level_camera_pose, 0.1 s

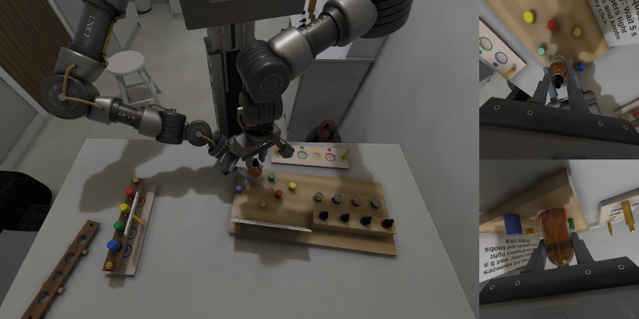R 40 600 338, 78 53 -34, 40 0 92, 43. L 37 531 337, 0 100 0, -85 0 -53, 32. Base. Camera 666, -1 84 54, 100 1 0
R510650334578553466540500592043 L509633334500600500415500447032 B500500500

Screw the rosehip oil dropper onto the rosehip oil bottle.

R510650334578553466540500592033 L509633335500600500449500414032
